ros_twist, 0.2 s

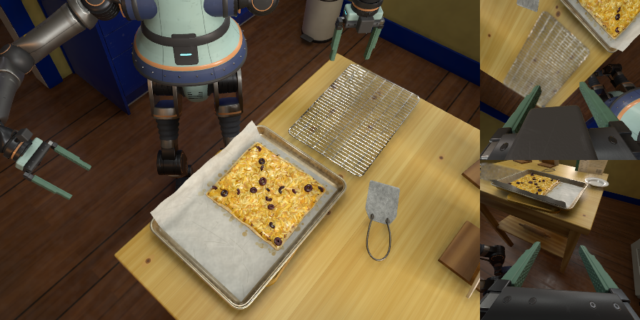R 540 -280 90, 32 77 -56, 92 -39 -1, 80. L 305 443 266, 0 0 -100, 0 -100 0, 80. Camera 1065 110 943, -55 3 -83, 6 100 0

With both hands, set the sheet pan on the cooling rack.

right_twist: {linear: {x: 0.132, y: 0.240, z: -0.004}, angular: {x: 0.20, y: 0.56, z: -0.18}}
right_gripper: {position: 0.080}
left_twist: {linear: {x: 0.000, y: 0.000, z: 0.000}, angular: {x: 0.00, y: 0.00, z: 0.00}}
left_gripper: {position: 0.080}
